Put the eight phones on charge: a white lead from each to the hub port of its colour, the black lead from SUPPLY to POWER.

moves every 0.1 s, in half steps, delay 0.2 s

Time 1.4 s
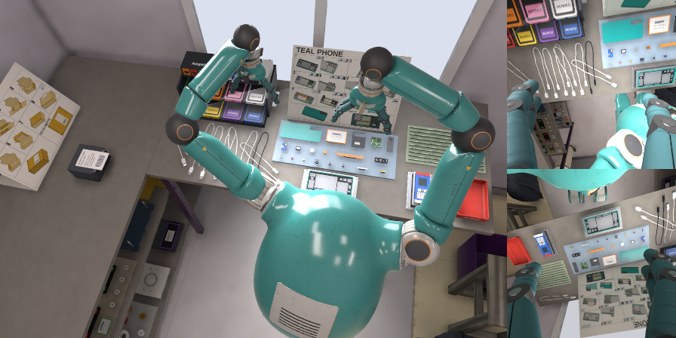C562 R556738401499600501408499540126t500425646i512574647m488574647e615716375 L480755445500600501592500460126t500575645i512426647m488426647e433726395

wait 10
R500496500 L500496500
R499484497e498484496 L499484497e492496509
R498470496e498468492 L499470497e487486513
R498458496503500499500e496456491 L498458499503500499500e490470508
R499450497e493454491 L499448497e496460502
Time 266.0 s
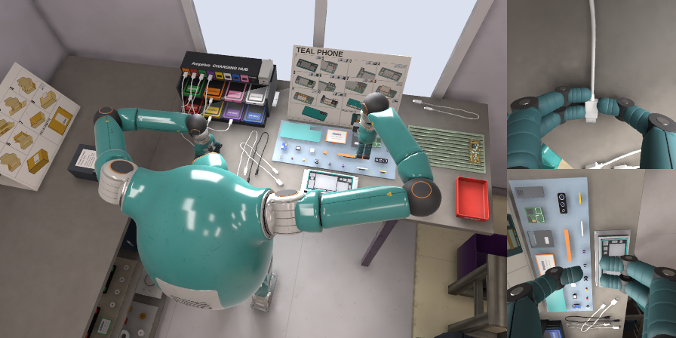C562 R566794414500600500480500402018t500482629i512517630m488517631e583731341 L427841437502600497571500570008t500514628i512492630m488486630e353769435

L500486500i500509495m500510495
Lt500488493m500511495
Li500510495
hold
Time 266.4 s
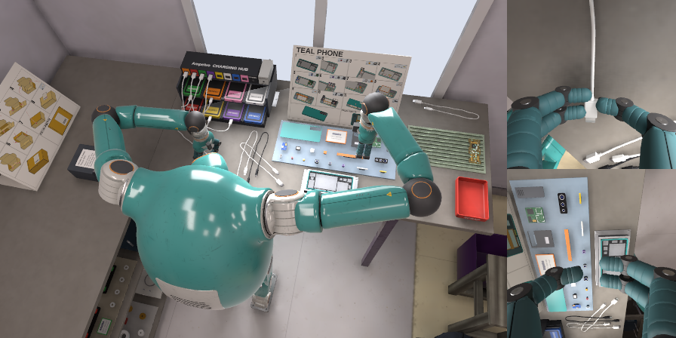C562 R566793414500600500480500402018t500482629i512517630m488517631e583731341 L427837437503600497571500570007t500514629i512492630m488487630e352767435

L503498499
L511488497500494500500
L524472496500484500500
L539450498502468501500
L547432500502456501500
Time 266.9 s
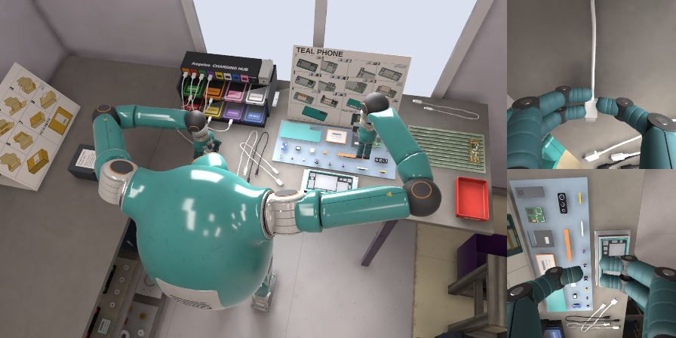C562 R566793414500600500480500402018t500482629i512517630m488517631e583731341 L428836437503600497570500571007t500514629i512492630m488487630e353767436

L543422514503444499500e539468524
L532420533503434502500e532460521
L515426549503430502500
L504434556503430502500
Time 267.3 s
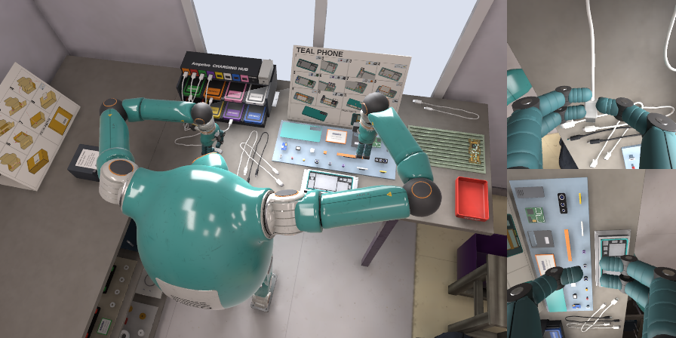C562 R566794414500600500480500402018t500482629i512517630m488517631e583731341 L437822437503600500544499590007t500514629i512492630m488487630e361763440

L495444560502430504500
L491450562502432504500
L483458564502432504500
L473470568502430504500
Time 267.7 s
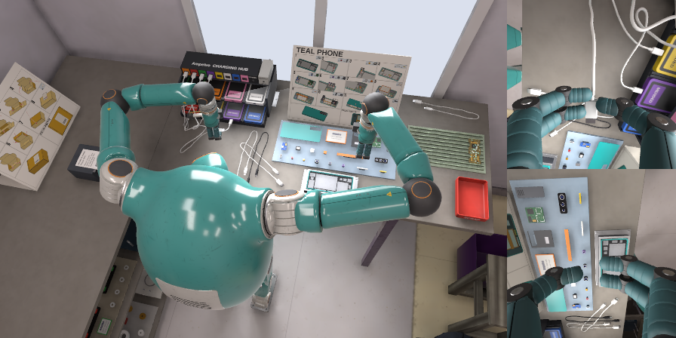C562 R566793414500600500480500402018t500482629i512517630m488517631e582731341 L439807449501600503492497600007t500514629i512492630m488487630e364755443

L469484575504430505500
L470496578502432504500
L482506585502432504500
L497512591501432505500
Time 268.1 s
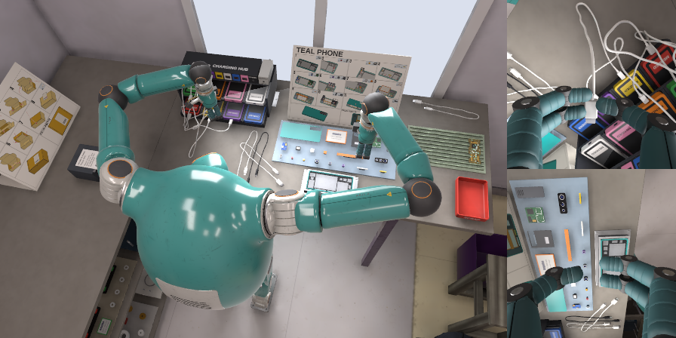C562 R566793414500600500480500402018t500482629i512517630m488517631e583731341 L434800464496600504443495582007t500514629i512492630m488487630e364750443

L510518597501436505500
L519520597502444504500
L518518587501460503500
L515514572502476501500
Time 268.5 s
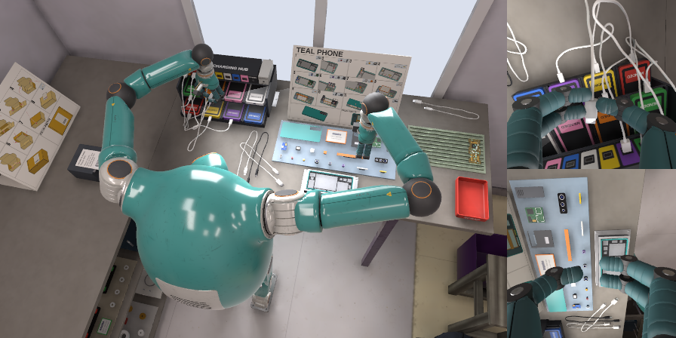C562 R566794414500600500480500402018t500482629i512517630m488517631e582731341 L432802484492600501410492544007t500514629i512492630m488487630e373751445

L510510553502490501500
L508506537
L505504519
hold
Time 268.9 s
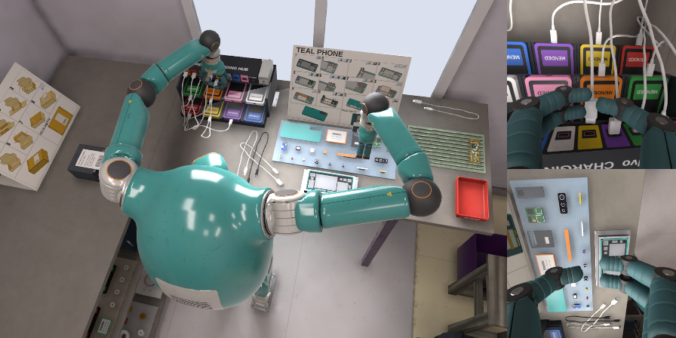C562 R566793414500600500480500402018t500482629i512517630m488517631e582731341 L435805499491600498403491523007t500514629i512492630m488487630e389750446

hold
hold
hold
hold
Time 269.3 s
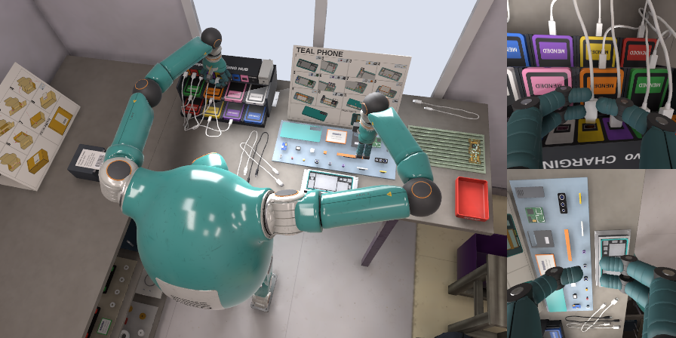C562 R566793414500600500480500402018t500482629i512517630m488517631e582731341 L436805502491600499403491523007t500514629i512492630m488487630e393750446

hold
hold
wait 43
L501502505502500501500
L503504514502502501500t500487492i500511494m500512494
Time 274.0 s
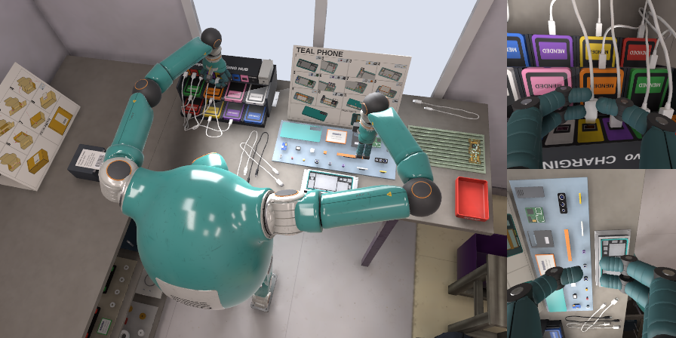C562 R566794414500600500480500402018t500482629i512517630m488517631e582731341 L436806502491600499403491524007t500514629i512492630m488487630e392750446

L505502515502502501500
L504500512
L502500513504500498500
L501502514505500496500
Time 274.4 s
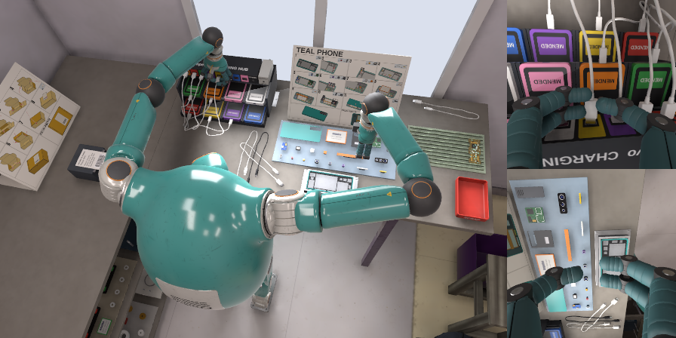C562 R566794414500600500480500402018t500482629i512517630m488517631e582731341 L437806504490599500403490524007t500514629i512492631m488487631e396749446

L501504517508500495500
L501504522508500495500
L502504524506500494500
L502504527506500494500
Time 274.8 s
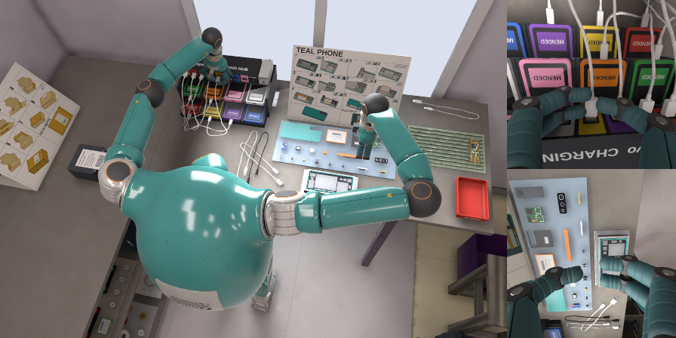C562 R566793413500600500480500402018t500482629i512517630m488517631e582731341 L437806505492600503403491524007t500514629i512492631m488487631e395749446

L502504524
hold
hold
hold
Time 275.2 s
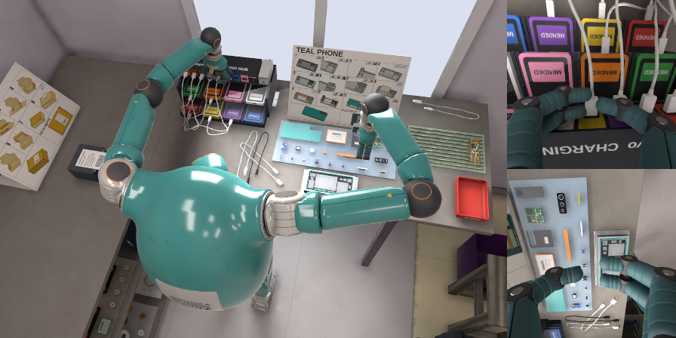C562 R566793413500600500480500402018t500482629i512517630m488517631e583731341 L437806507494600506403493524007t500514629i512492631m488487631e394750446

hold
hold
L499504509t500486492
L499502502t500490494i500507495m500509495
L498502499t500497498i500499498m500502498
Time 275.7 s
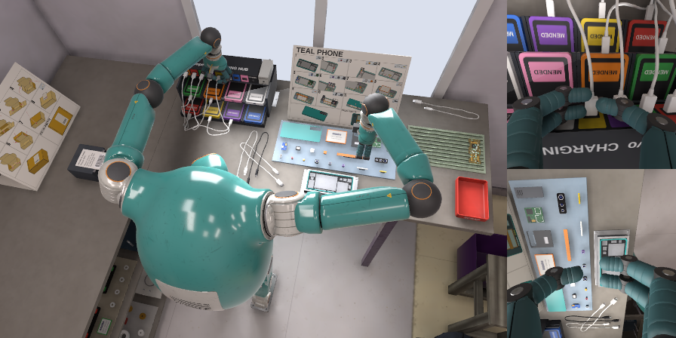C562 R566793413500600500480500402018t500482629i512517630m488517631e583731341 L437806507494600506403493524007t500514629i512492631m488487631e394750446

L499498497t500504500i500491500m500496500
L501486491t500506501i500489501m500495500
L507470481t500507501i500490501m500495499
L518464455500508500500t500504500i500495500
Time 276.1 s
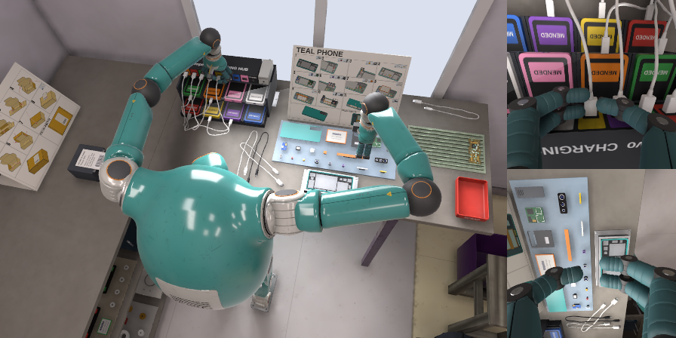C562 R566794414500600500480500402018t500482629i512517630m488517631e583731341 L437805506495600506403493524011t500515629i512488630m488485631e392750446

L531470428500522500500t500501500m500499500
L538482413498544499500
L540490414497562498500
L536494421496572500500
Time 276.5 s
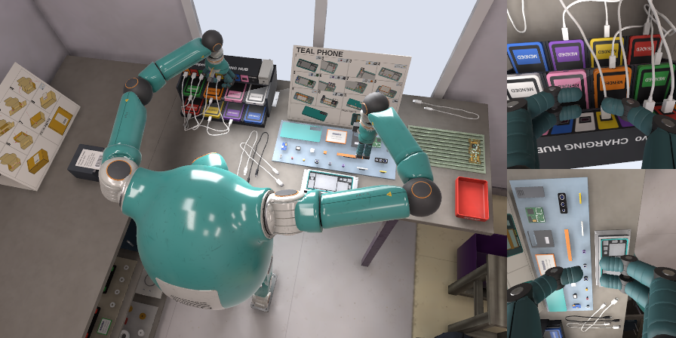C562 R566793414500600500480500402018t500482629i512517630m488517631e583731341 L442799495495600508407493535022t500520629i512481630m488481630e386747446

L534496427497574501500
L530502434497574498500
L525508438497574498500
L522514441497574501500
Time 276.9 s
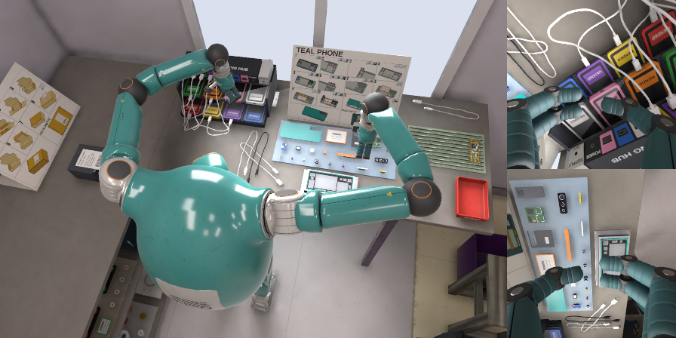C562 R566793414500600500480500402018t500482629i512517630m488517631e583731341 L450797477500600508438494579021t500520630i512481630m488482631e381748446

L519518444497572501500
L517524447497572501500
L515528448497572501500
L512532449497572501500
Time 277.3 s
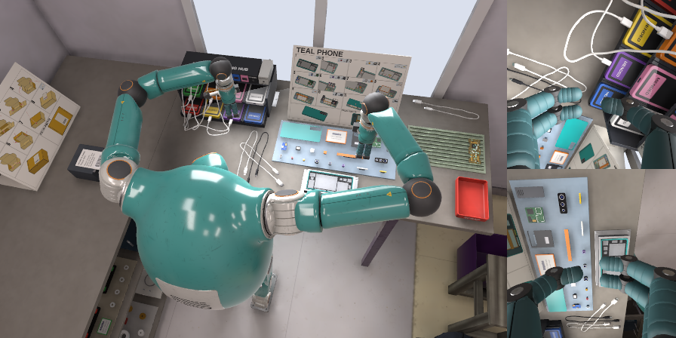C562 R566793414500600500480500402018t500482629i512517630m488517631e582731341 L455801465503600505490495599021t500520630i512481630m488482631e380750446

L511532451497574501500
L511532451497574501500
L511534451497574501500
L511534451499572502500
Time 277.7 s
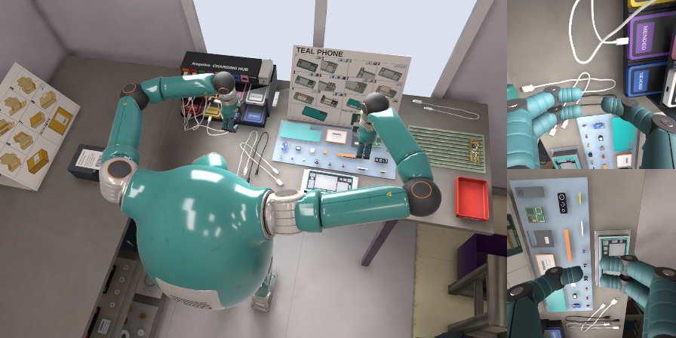C562 R566793414500600500480500402018t500482629i512517630m488517631e582731341 L457808453504600502545496589021t500520630i512481630m488482631e381753446

L513534447499574502500
L512536444499574502500
L513538443499572502500
L514540441500572500500
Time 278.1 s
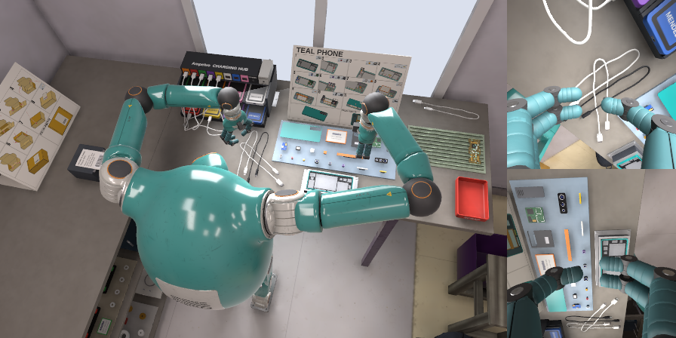C562 R566793414500600500480500402018t500482629i512517630m488517631e582731341 L460815442503600499586498552021t500520630i512481630m488482631e383757445

L514544438500570500500
L512548444499562502500
L511548455499550502500
L506542474500534500500
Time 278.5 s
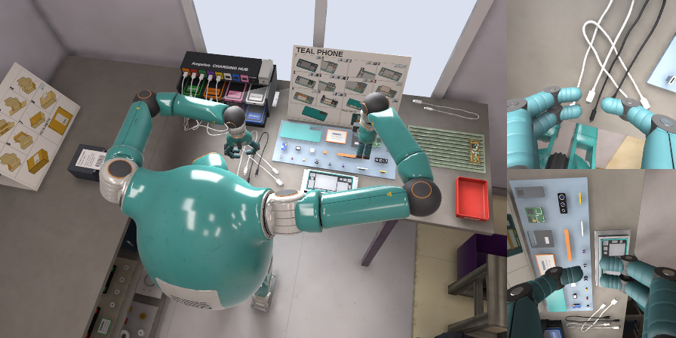C562 R566793414500600500480500402018t500482629i512517630m488517631e582731341 L463825429501600498600499501021t500520630i512481630m488482631e389761445

L502534489500522500500
L499520497500512500500
hold
hold
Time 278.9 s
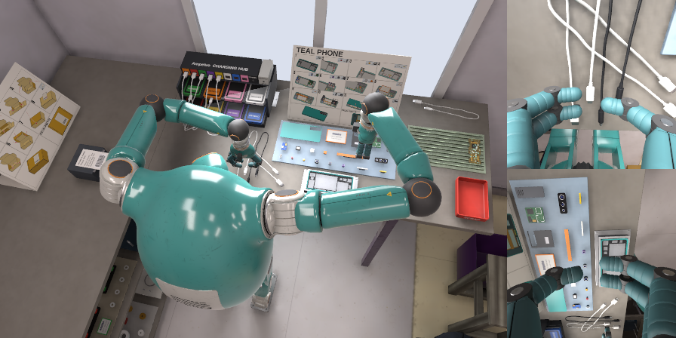C562 R566793414500600500480500402018t500482629i512517630m488517631e583731341 L464833424499600498597500477021t500520630i512481630m488482631e393766443

hold
L499514502500498500500t500498500i500501500m500501500
L497530501500496500500t500495498i500503499m500504499
L498534499500496500500t500498499i500501500m500501499
L498526499500496500500t500495497i500504498m500504498
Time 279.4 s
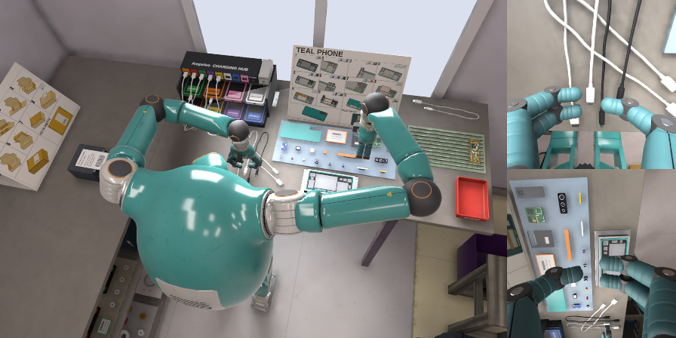C562 R566793414500600500480500402018t500482629i512517630m488517631e583731341 L464835424499600498597500477021t500519630i512481630m488482631e393767443

L498516499t500501500i500501500m500501500
Lt500497499i500503499m500503499
L497500501t500503502i500499501m500499501
L495498501t500501502i500500501
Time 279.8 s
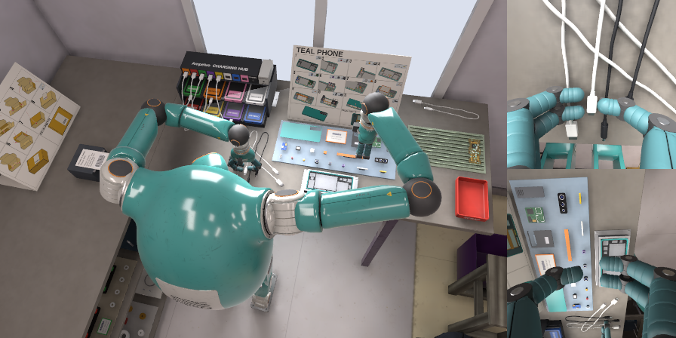C562 R566794414500600500480500402018t500482629i512517630m488517631e582731341 L463841424499600498598500479013t500515627i512484629m488485629e392770442

L495500501
L493500500
L493502500
hold
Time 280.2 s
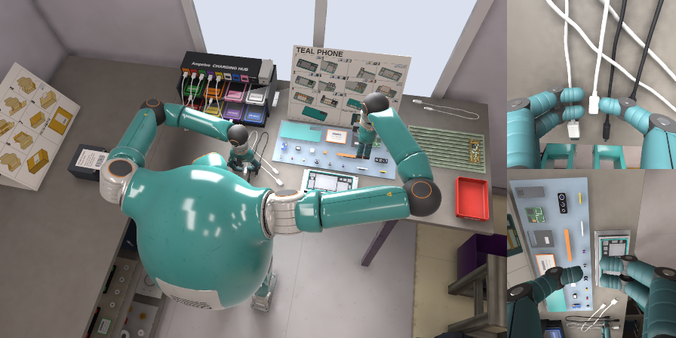C562 R566793414500600500480500402018t500482629i512517630m488517631e583731341 L462841424499600498598500479015t500517630i512484630m488485630e391770442

L502506501
L504510500
hold
hold
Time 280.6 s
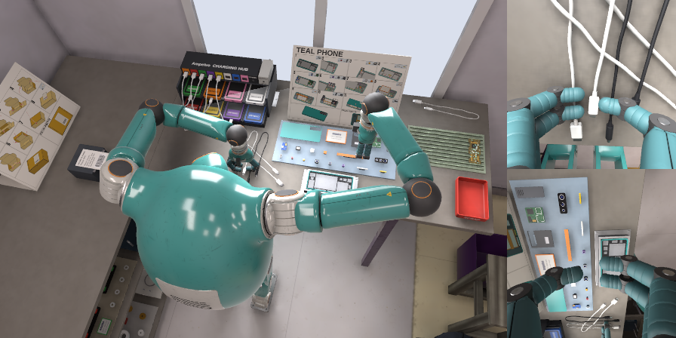C562 R566793414500600500480500402018t500482629i512517630m488517631e582731341 L462841424499600498598500479015t500517630i512484630m488484630e391770442

Lt500501500
Lm500500501
Lt500498500i500502501m500502501
L501504498501504498500t500495500i500505500m500504500
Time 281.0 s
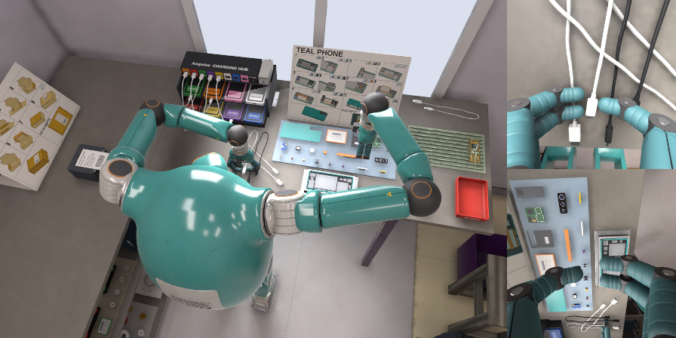C562 R566794414500600500480500402018t500482629i512517630m488517631e582731341 L462842424499600498598500479015t500516629i512484630m488484630e391770442

L501504498501510498500m500505500
L500504500500512500500t500496500i500505500m500505500
L500504500500512500500t500502500i500505500m500499500
Lm500499500
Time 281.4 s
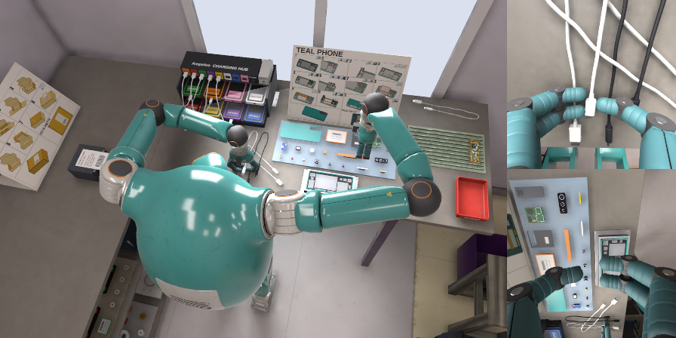C562 R566794414500600500480500402018t500482629i512517630m488517631e583731341 L462842424500600499597500476009t500513629i512487630m488486630e391770442

Lt500500499i500501500m500501500
Lt500494497i500503498m500505498
Lt500489494i500507495m500509496
Lt500488493i500509495m500510495
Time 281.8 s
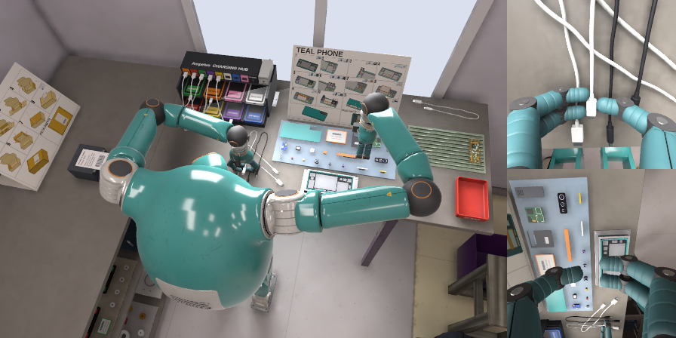C562 R566794414500600500480500402018t500482629i512517630m488517631e583731341 L462842424500600499596500471009t500514629i512490630m488487630e391770442

hold
L502494501
L500482500m500510496
L500476500t500490495
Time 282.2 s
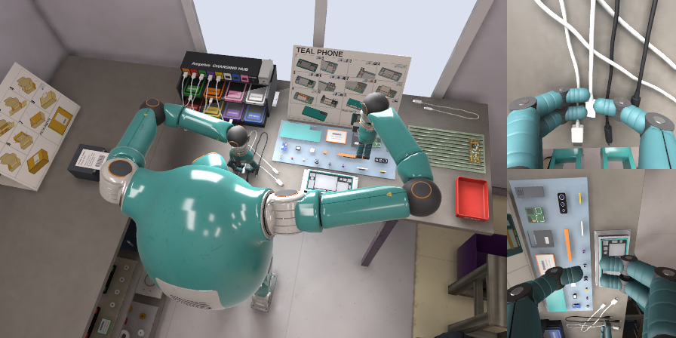C562 R566793414500600500480500402018t500482629i512517630m488517631e582731341 L462842424500600499596500471004t500511627i512490629m488488629e391770442

L500476500
L500484500
hold
hold
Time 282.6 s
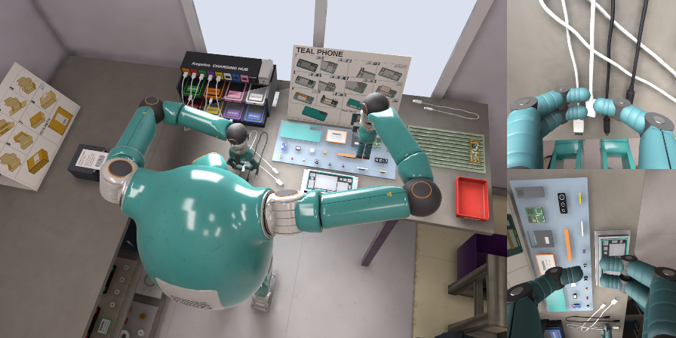C562 R566793414500600500480500402018t500482629i512517630m488517631e583731341 L462838424500600499596500471004t500510628i512491630m488488630e391768443

L488498504499504502500t500490494i500510495m500511494
L473496507497506501500
L455496513498512499500
L444500516500518500500
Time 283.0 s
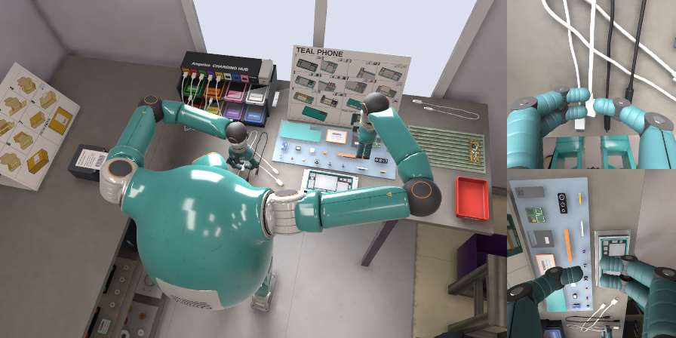C562 R566794414500600500480500402018t500482629i512517630m488517631e582731341 L461837424499600499595500470004t500510628i512491630m488488630e390767443

L447510515499518502500
L458522512497514501500
L475526506500510500500
L492524502500506500500
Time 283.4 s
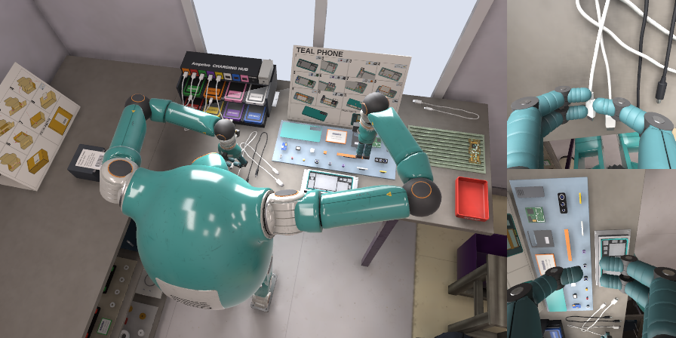C562 R566793414500600500480500402018t500482629i512517630m488517631e582731341 L450837427499600498591500459003t500510628i512492630m488489631e379765443

L500516500
hold
hold
L500506500500502500500t500489494m500511494
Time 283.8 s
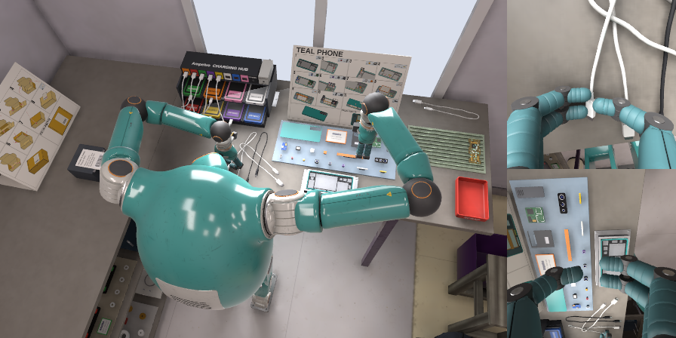C562 R566793414500600500480500402018t500482629i512517630m488517631e583731341 L447841428499600497589500455003t500510628i512492630m488489630e377766443

Lt500493496i500505496m500508496
L498508499t500501500i500498499m500501499
L498508499500498500500t500507502i500493501m500496500
L498508499500492500500t500508502i500492501m500495500
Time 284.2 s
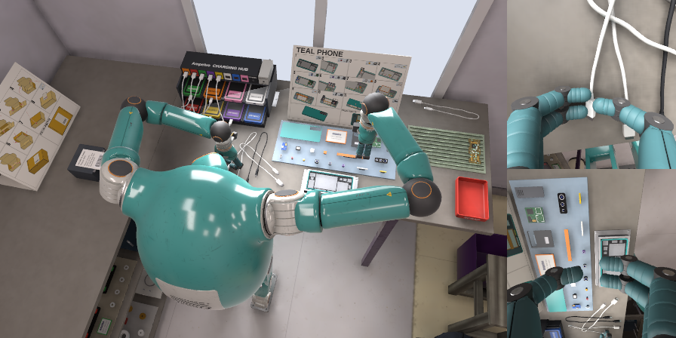C562 R566794414500600500480500402018t500482629i512517630m488517631e582731341 L447841428499600498589500454003t500510628i512491630m488489630e377766443

L497508501502488501500t500508502m500494501
Li500496501m500496501
L498504499500496500500t500504502i500497502
Li500497502m500498501
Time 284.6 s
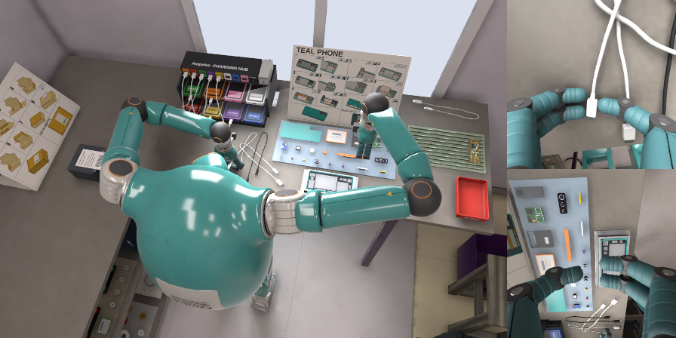C562 R566794414500600500480500402018t500482629i512517630m488517631e583731341 L447842428499600498591500458014t500516629i512486629m488485630e376767442

hold
Li500497502
hold
Li500497502
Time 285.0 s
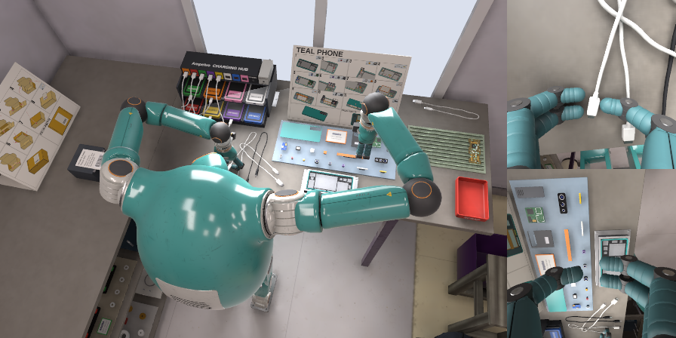C562 R566794414500600500480500402018t500482629i512517630m488517631e583731341 L447842428499600498591500459017t500518629i512485630m488484630e376767442

L502502501500512500500t500501502m500499501
L504498500500524500500i500496502
L504500500498520499500i500497502m500499501
Li500498502m500501500
L500504500500502500500t500500501
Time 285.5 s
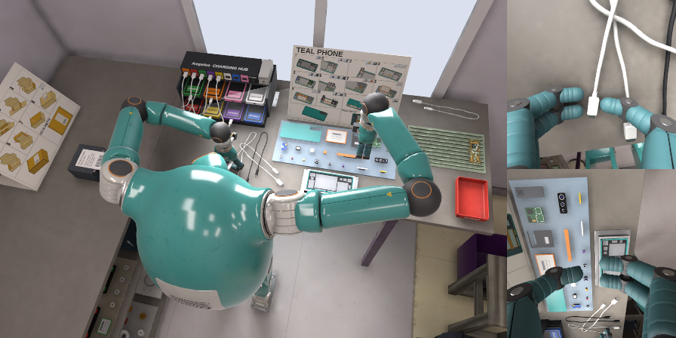C562 R566794414500600500480500402018t500482629i512517630m488517631e582731341 L447842428499600498588500452019t500519630i512483631m488483631e377767443

hold
Li500500502
Lt500499500i500500501
hold
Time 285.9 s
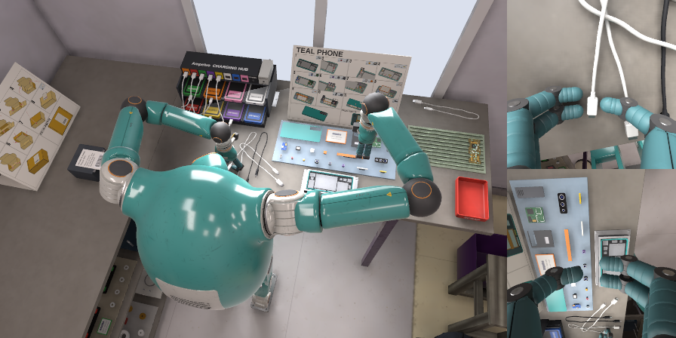C562 R566793414500600500480500402018t500482629i512517630m488517631e582731341 L447842428499600498585500448018t500518630i512482631m488484631e377766443

Li500500501
Lt500498500i500502501m500503500
L502506501t500495500i500505500m500505500
Li500505500m500505500
Lt500496500i500505500m500505500
Lt500502500i500505500m500501500
Li500505500
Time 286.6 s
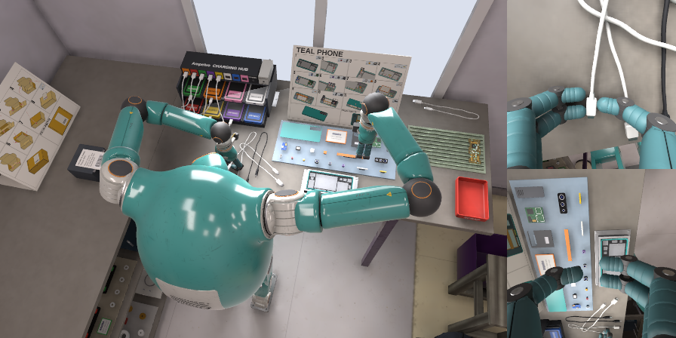C562 R566793414500600500480500402018t500482629i512517630m488517631e582731341 L447842429499600498585500448010t500514630i512486630m488487631e377766443

Li500505500
Lm500499500
Lt500498500i500500501m500501500
Lt500493497i500503498m500505498
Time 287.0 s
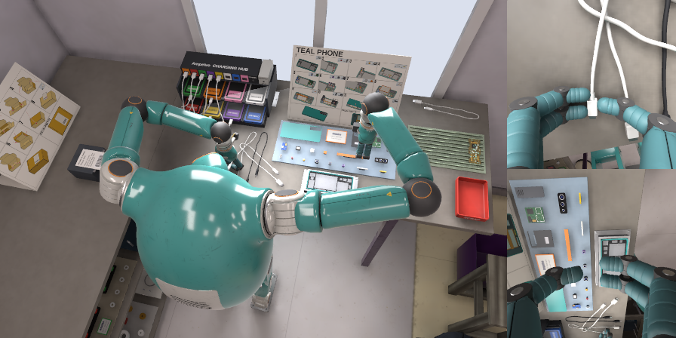C562 R566794414500600500480500402018t500482629i512517630m488517631e582731341 L447842429499600498585500448008t500515629i512491630m488489630e377766443

Lt500489494i500507496m500509496
L501494498t500487493i500509495m500511495
L501482498
L502476501
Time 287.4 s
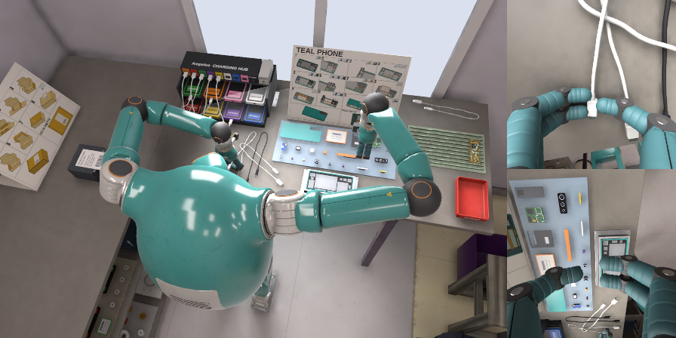C562 R566794414500600500480500402018t500482629i512517630m488517631e583731341 L447842429499600498586500448005t500513628i512492629m488489630e377766443

L500476500i500510495m500511494
L500484500t500489494
hold
L500500500
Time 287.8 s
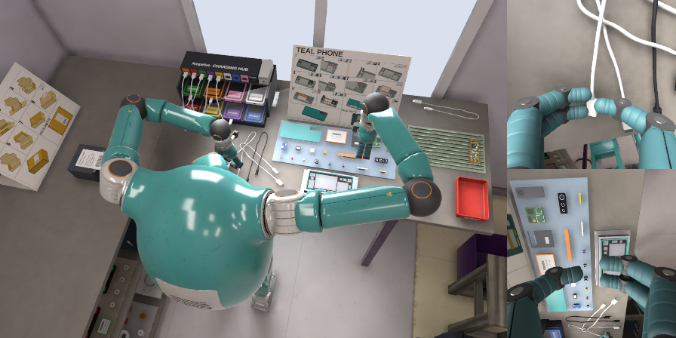C562 R566793414500600500480500402018t500482629i512517630m488517631e583731341 L448838428499600498585500448004t500512628i512492630m488489631e377764443

hold
hold
hold
L500510500503500507500t500489494i500510494m500512494
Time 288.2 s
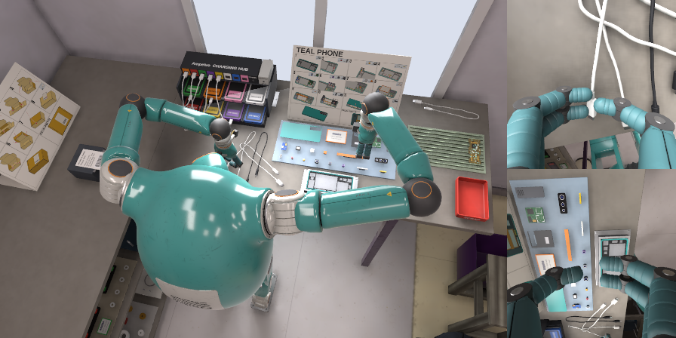C562 R566793414500600500480500402018t500482629i512517630m488517631e582731341 L448837428499600498586500448003t500511628i512493631m488490631e377764443

L501518498507502511500
L501520498510502511500
L500518500508502510500
L500512500
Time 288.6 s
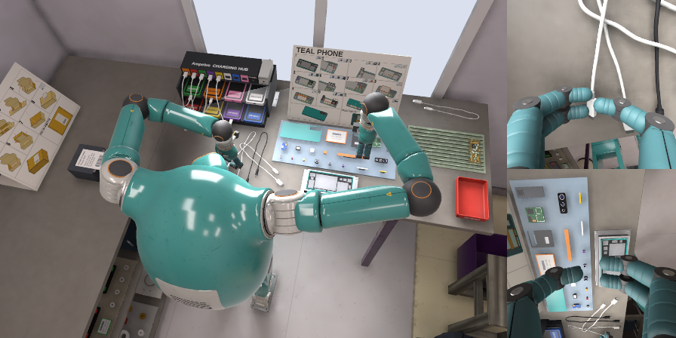C562 R566793414500600500480500402018t500482629i512517630m488517631e582731341 L447839428495600501585505448002t500511628i512493631m488490632e380764444

L500504500502500501500
hold
hold
L499506502t500490494i500509494m500511493
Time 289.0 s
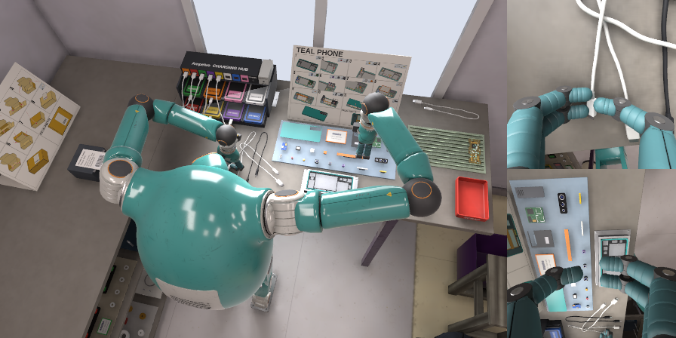C562 R566793414500600500480500402018t500482629i512517630m488517631e582731341 L447841428491599505584510448002t500511629i512493631m488490632e383765444

Lt500496497i500502497m500504496
Lt500504500i500494499m500496498
Lt500507501i500491500m500493499
L499494502496500495500t500508502i500490501m500493500
L500482500492500490500i500494501
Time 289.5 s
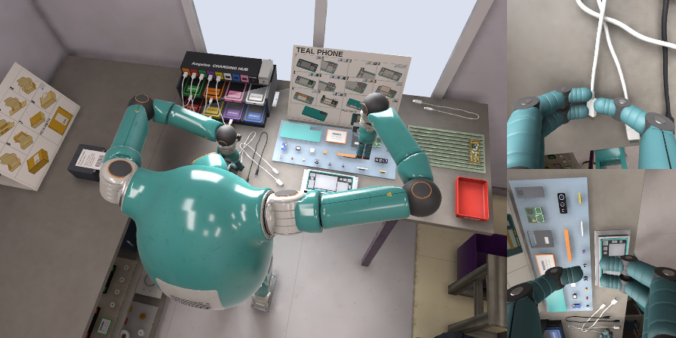C562 R566794414500600500480500402018t500482629i512517630m488517631e583731341 L447841428491599505584510448004t500511628i512492630m488489630e383765444

L499478502491500488500t500502500
L498482499492500490500
L500490500t500499500m500501500
L500498500498500499500m500501500
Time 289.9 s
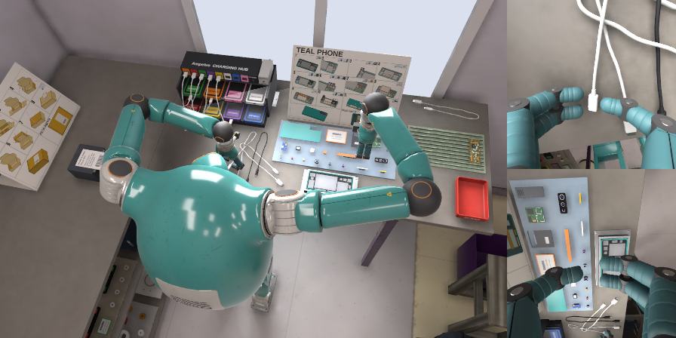C562 R566793414500600500480500402018t500482629i512517630m488517631e582731341 L447839429497600500585503447019t500519629i512483631m488483630e379764444

hold
L500500500
hold
hold
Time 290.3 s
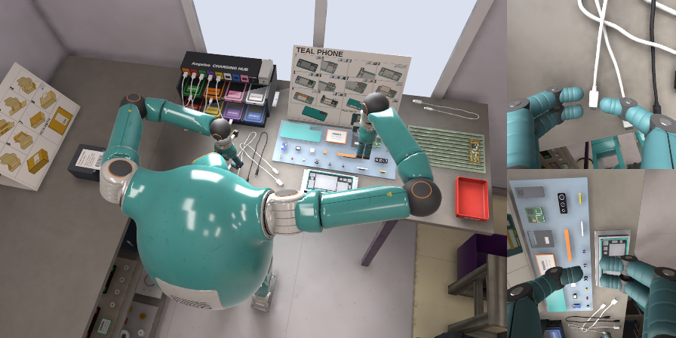C562 R566794414500600500480500402018t500482629i512517630m488517631e583731341 L447837429499600498585500447018t500518629i512483631m488483630e377764443

L503510499t500499500i500501500m500501500
L504520498498498499500t500498499
L502522497t500501500m500500501
L501520498t500499500m500500501
